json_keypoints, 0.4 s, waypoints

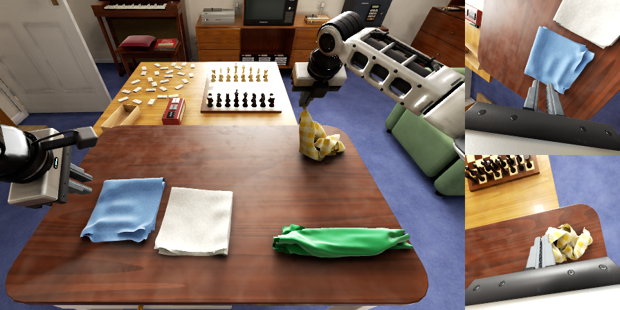R 637 -199 959, 40 0 -92, 0 -100 1, 2. L 370 292 938, 37 2 -93, -91 -20 -37, 15. Base. Head 0 46. Camera 121 0 1276, 70 0 -72, 0 -100 0
{"right": {"points": [588.4, -198.2, 1068.4, 636.5, -187.7, 958.4, 636.6, -209.8, 958.6]}, "left": {"points": [325.4, 290.0, 1049.6, 354.0, 288.8, 931.8, 385.4, 295.8, 944.4]}, "base": [0.0, 0.0, 0.000], "head": [0.000, 0.799]}

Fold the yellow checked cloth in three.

{"right": {"points": [565.5, -207.6, 1145.1, 618.1, -195.5, 1037.3, 618.1, -218.8, 1037.3]}, "left": {"points": [342.7, 288.0, 1067.6, 378.3, 257.5, 955.8, 408.8, 268.5, 967.8]}, "base": [-0.1, 0.0, 0.000]}
